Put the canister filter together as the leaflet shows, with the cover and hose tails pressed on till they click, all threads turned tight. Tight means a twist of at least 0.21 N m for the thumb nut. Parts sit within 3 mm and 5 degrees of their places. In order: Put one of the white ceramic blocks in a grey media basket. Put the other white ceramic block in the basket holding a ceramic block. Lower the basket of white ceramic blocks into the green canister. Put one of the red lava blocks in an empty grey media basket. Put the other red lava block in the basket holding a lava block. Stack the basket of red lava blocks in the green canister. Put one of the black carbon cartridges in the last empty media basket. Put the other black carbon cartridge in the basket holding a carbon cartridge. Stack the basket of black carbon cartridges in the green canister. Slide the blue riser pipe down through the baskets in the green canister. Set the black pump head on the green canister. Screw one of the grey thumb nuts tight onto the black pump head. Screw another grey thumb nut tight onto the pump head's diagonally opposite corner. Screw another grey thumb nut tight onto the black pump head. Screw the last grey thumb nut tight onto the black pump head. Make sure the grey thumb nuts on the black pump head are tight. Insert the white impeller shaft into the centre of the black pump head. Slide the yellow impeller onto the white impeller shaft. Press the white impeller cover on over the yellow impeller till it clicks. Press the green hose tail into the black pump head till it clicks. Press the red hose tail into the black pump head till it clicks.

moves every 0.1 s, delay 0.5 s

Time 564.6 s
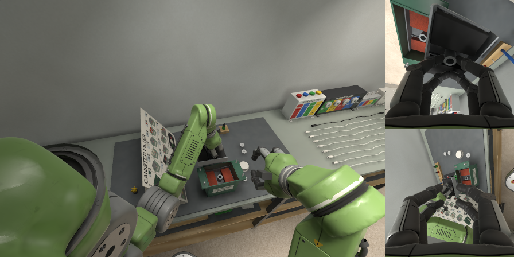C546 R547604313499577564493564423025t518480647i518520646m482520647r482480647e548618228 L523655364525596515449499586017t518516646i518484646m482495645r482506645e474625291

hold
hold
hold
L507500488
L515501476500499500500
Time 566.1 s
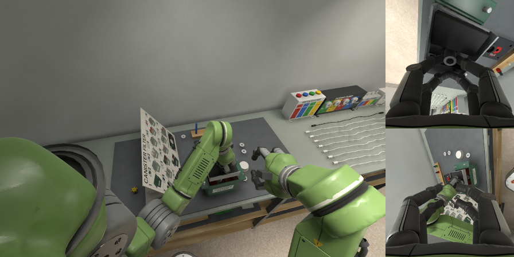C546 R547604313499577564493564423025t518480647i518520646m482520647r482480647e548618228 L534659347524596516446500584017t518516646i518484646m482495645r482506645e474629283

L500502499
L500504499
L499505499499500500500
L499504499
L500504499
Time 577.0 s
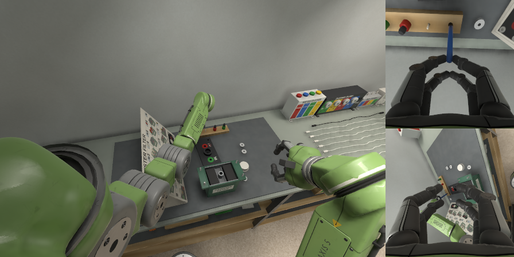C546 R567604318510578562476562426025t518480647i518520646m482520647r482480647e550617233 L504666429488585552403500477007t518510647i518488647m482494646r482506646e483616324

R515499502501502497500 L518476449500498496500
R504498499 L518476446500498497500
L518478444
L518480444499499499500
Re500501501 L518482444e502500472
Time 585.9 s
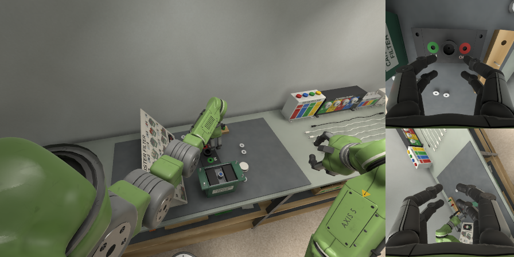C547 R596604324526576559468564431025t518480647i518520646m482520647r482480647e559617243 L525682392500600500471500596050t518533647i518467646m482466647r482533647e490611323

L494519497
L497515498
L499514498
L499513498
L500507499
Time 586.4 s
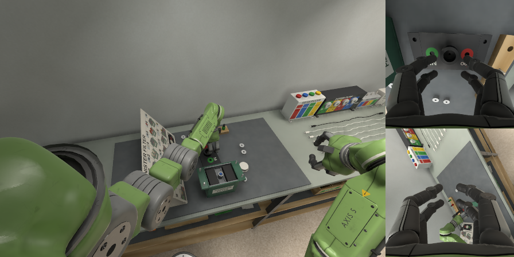C546 R596604324526576559468564431025t518480647i518520646m482520647r482480647e559617244 L522689391500600500471500596050t518533647i518467646m482466647r482533647e488615322

L500502499
hold
hold
L498500499
hold
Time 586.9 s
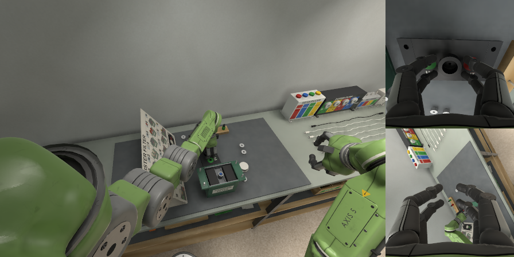C546 R596604324526576559468564431025t518480647i518520646m482520647r482480647e559617244 L520699391500600500471500596050t518533647i518467646m482466647r482533647e488616323

Lm500501500
Lt500497500i500502500m500503500r500497500
Lt500495500i500505500m500505500r500495500
Lt500495500m500505500r500494500
Lt500495500i500505500m500505500r500494500
Lt500495500i500505500m500505500r500494500
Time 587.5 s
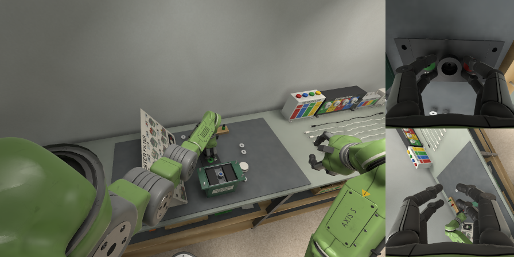C546 R596604324526576559468564431025t518480647i518520646m482520647r482480647e559617244 L520699391500600500471500596050t518533647i518467646m482466647r482533647e488616323

Lt500495500i500505500m500505500r500494500
Lt500495500i500505500m500505500r500494500
Lt500495500i500505500m500505500r500494500
Lt500500499i500499500m500505500r500499500
Lt500499499i500502499m500502499r500498499
Lt500488496i500517495m500516495r500483494
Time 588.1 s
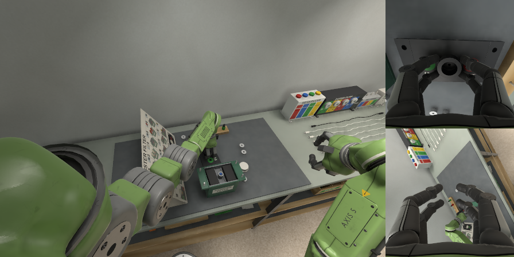C546 R596604325526576559468564431025t518480647i518520646m482520647r482480647e559617244 L520699391500600500471500596037t518526647i518473646m482471647r482526647e488616323

Lt500477491i500531487m500530487r500468485
Lt500471487i500540480m500539480r500460478
hold
hold
L499492498r500462479
L499483498
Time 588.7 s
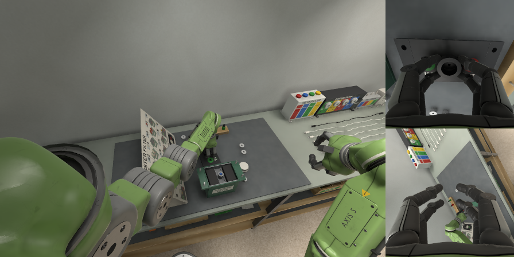C546 R596604324526576559468564431025t518480647i518520646m482520647r482480647e559617244 L520699391500600501471499596030t518522646i518476646m482476646r482522647e488616323

L500472500
L500464499
L498458500499500500500
L496455502498501499500
L492451503495503497500
L489448501492505495500
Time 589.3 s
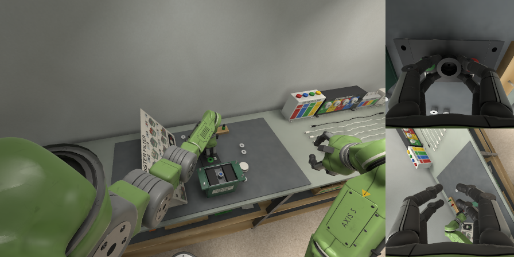C547 R596604324526577559468564431025t518480647i518520646m482520647r482480647e559616243 L520697390500600500471500596027t519520646i518477646m482478646r482520646e487617321

L492452495492508495500
L497458486495512495500
L502466474498519496500
L507472464501526497500
L512480456503532498500
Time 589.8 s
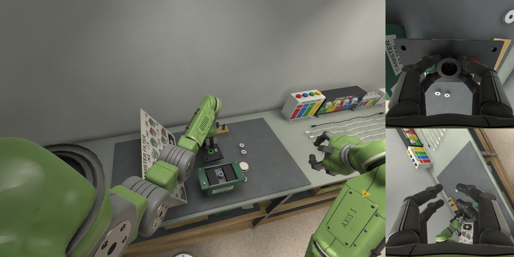C546 R596604324526576559468564431025t518480647i518520646m482520647r482480647e559616244 L518676391502600497473503596027t519520646i518477646m482478646r482520646e485613322

L514486451505536499500
L514492448505538500500
L514496447505539500500
L515499446505539501500
L516501446505538501500
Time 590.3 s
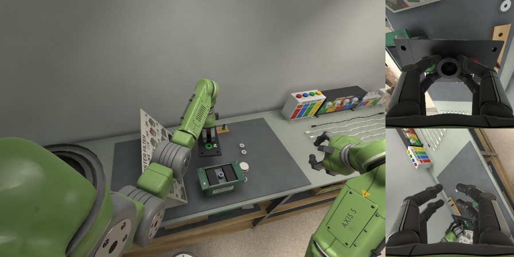C547 R596604324526577559468564430025t518480647i518520646m482520647r482480647e559616243 L518656381508599489502511599027t519520646i518477646m482478646r482520646e483607317

L517503448503538501500
L516504451502537501500e495506473
Re499499500 L514504461501531501500e497510481
L511503472500523500500e498507488
L506500485500513500500e499501494
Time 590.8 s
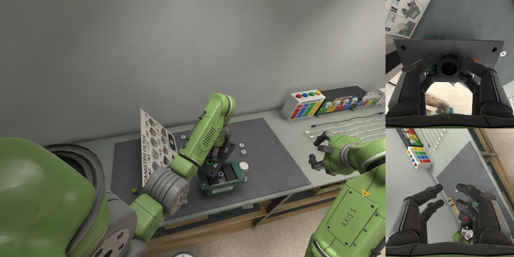C546 R596604325526577559468564431025t518480647i518520646m482520647r482480647e559616244 L525652355503600496565501576027t519520646i518477646m482478646r482520646e481609295

Le500499498
hold
hold
L498503508
L497507517
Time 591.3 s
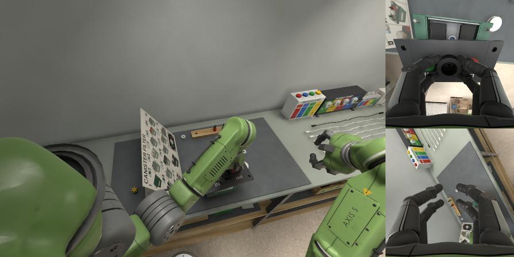C546 R596603325526576559468564431025t518480647i518520646m482520647r482480647e559615244 L533654333500600501597499526027t519520646i518477646m482478646r482520646e478612282

L495508522499500499500
L495508522
L496508518
L496508513
L497507507
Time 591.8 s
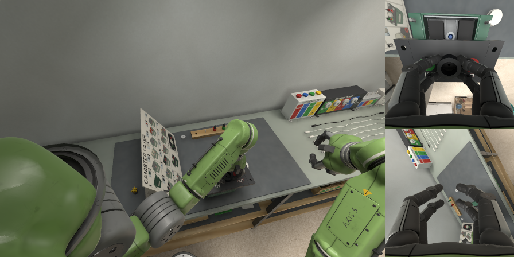C546 R596604325526576559468564431025t518480647i518520646m482520647r482480647e559616244 L533655333500600500598500522027t519520646i518477646m482478646r482520646e478613282

L499507502
L500506499
L500504499
L499502499
L500500499i501539480m501537481r501462479
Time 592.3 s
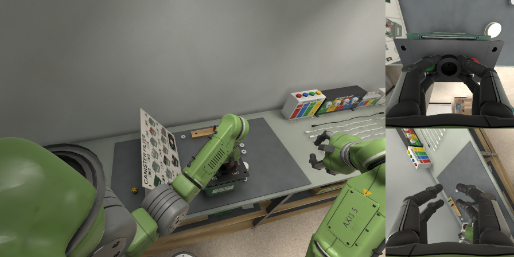C546 R596604325526577559468564431025t518480647i518520646m482520647r482480647e559616243 L531661343501600499598499522027t519520646i518477646m482478646r482520646e480615287

hold
hold
L499502498i501539480m501537481r501462479
L500506499i501539480m501537481r501462480
L500508499i501539480m501537481r501462480
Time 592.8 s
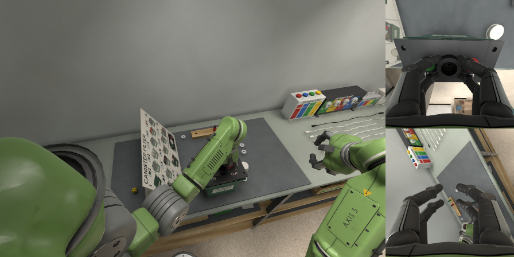C546 R596604325526576559468564431025t518480647i518520646m482520647r482480647e559616244 L531664344501600499598499522027t519520646i518477646m482478646r482520646e480617288

L499507499i501539480m501537481r501462480
Li501539480m501537481r501462480
Li501539480m501537481r501462479
Li501539480m501537481r501462479
Li501539480m501537481r501462479
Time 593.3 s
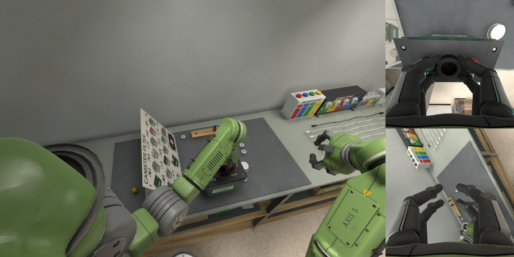C546 R596604325526576559468564431025t518480647i518520646m482520647r482480647e559616244 L531666344501600499598499522027t519520646i518477646m482478646r482520646e480617288

L500500499t499480491i501531487m501529487r501470486
Lt500493498i500511497m500511497r500489497
Lt500501500i500500501m500500501r500501500
Lt500501500i500499500m500499500r500501500
L499501499t500502500i500499500m500499500r500501500
Lt500502500i500498500m500498500r500501500
Lt500506500i500495500m500495500r500507500
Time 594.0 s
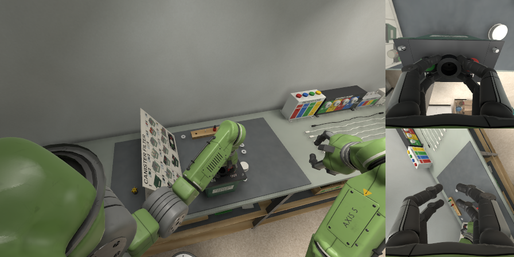C546 R596604325526576559468564431025t518480647i518520646m482520647r482480647e559616244 L531668344501600500598499522027t519520646i518477646m482478646r482520646e480619288

Lt499507500i500493500m500493500r500509500
Li500492500m500492500r500508500
Li500493500m500493500r500506499
L499500499i500494500m500495500
L499494499i500496501r500501500
L499485499r500499500
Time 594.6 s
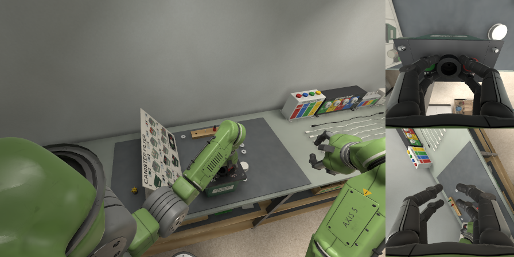C546 R596604325526576559468564431025t518480647i518520646m482520647r482480647e559616244 L531668344501600500598499522037t519526646i518473646m482473646r482525647e480618288

L499477499i500503500m500503500
L499472499i500505500r500498500
L499473499i500505500m500504500
L500477500
L500487500
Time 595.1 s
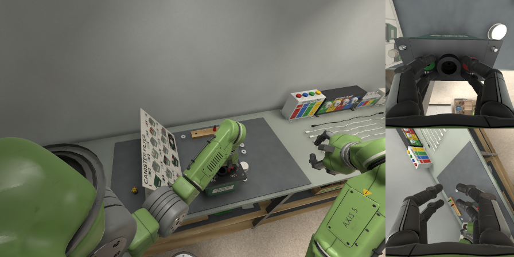C546 R596604325526576559468564431025t518480647i518520646m482520647r482480647e559616244 L531666344501600499598499522050t518530646i518464646m482466646r482532646e480618288

hold
L499499499
hold
B500500499
B503497490
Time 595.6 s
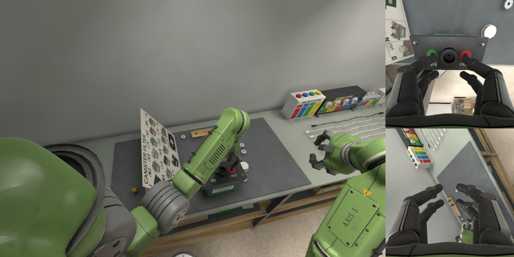C546 R596604325526576559468564431025t518480647i518520646m482520647r482480647e559616244 L531654344501600500598499522045t518530646i518469647m482469646r482530646e481612289

B509493473
B514488456
B517485444
B518484440
B518485444
B514488455
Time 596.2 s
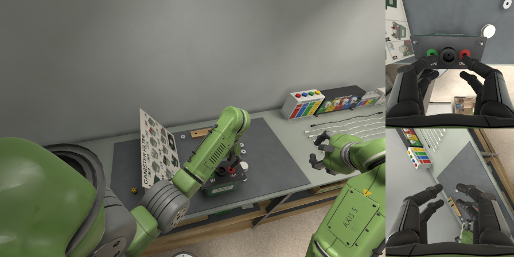C546 R596603325526576559468565431025t518480647i518520646m482520647r482480647e560616244 L532653344501600499598499522045t518530646i518469647m482470646r482530646e482611289

B509493471
B504497487
B505499486
B511498471
B519496453
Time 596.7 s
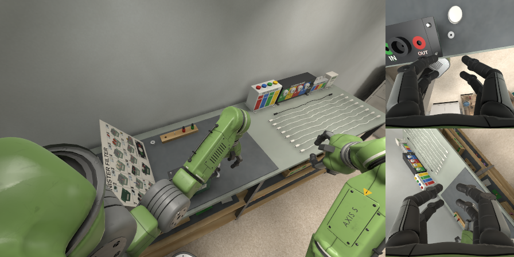C547 R596604325526577559468564430025t518480647i518520646m482520647r482480647e558616243 L531654344501600499598500522045t518530646i518469647m482470646r482530646e480611288

B524494443
B525493440
B523493446
B518495457
B510497475
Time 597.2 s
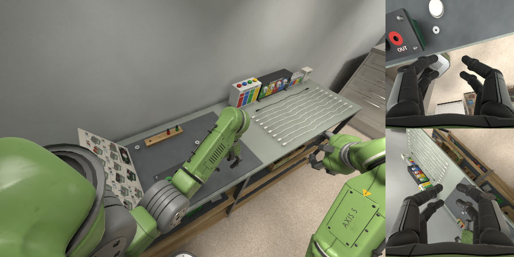C546 R596603325527576559468565431025t518480647i518520646m482520647r482480647e561616245 L532653345502600500598499522045t518530646i518469647m482470646r482530646e483611290

hold
hold
hold
hold
hold
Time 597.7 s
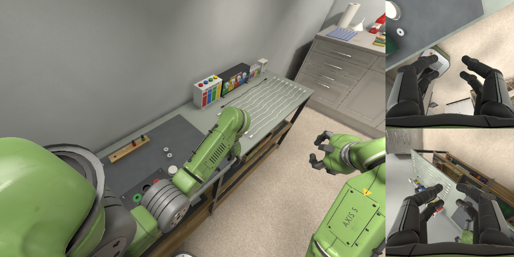C547 R595604324526577559468564430025t518480647i518520646m482520647r482480647e557615242 L530654343500600499598500522045t518530646i518469647m482470646r482530646e479610287

hold
hold
hold
hold
hold
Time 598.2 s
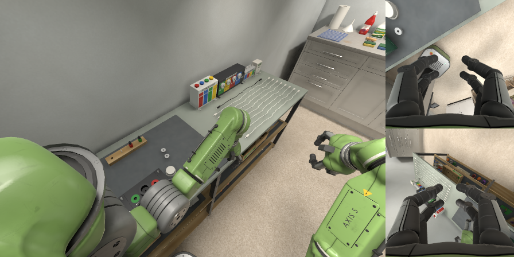C546 R596603325527576559468565431025t518480647i518520646m482520647r482480647e560616245 L532653345501600500598499522045t518530646i518469647m482470646r482530646e482611290

L489500508500496499500t500496500i500505500m500504500r500496500
L479500519500491499500t500490500i500510500m500510500r500490500
L467500528501487498500t500494499i500510498m500509498r500491498
L458500533501484497500t500499500i500501500m500501500r500500501
L451501534501482497500t500497501i500503501m500502501r500498501
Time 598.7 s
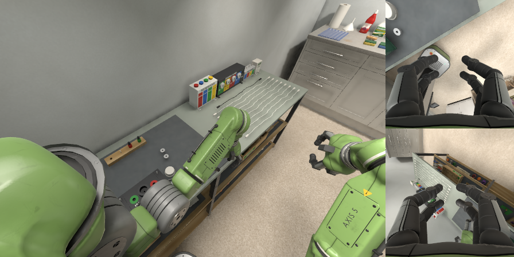C546 R596604325526576559468564431025t518480647i518520646m482520647r482480647e559616244 L531653344501600499598499522045t518530646i518469647m482470646r482530646e481611289

L448502532502482498500t500492498i500511497m500510498r500490498
L447503529502482498500t500481493i500527489m500526490r500473489
L446504526501481498500t500499500i500501500m500501500r500499500
L445506523501482498500t500506503i500491504
L444508519501483498500
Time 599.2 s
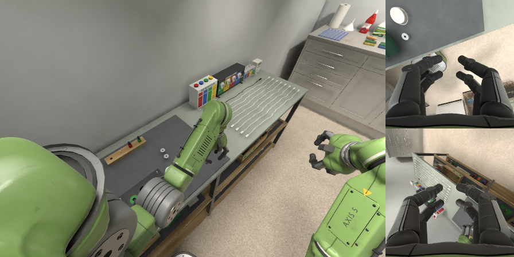C546 R596604325526577559468564431025t518480647i518520646m482520647r482480647e559616244 L518654355504600500592496539029t518523646i518478646m482478645r482522645e476612292

L442509514502484498500i500493502m500494502r500506502
L441510510502486498500
L441511506501487499500
L441511504500487499500
L441512500500486499500
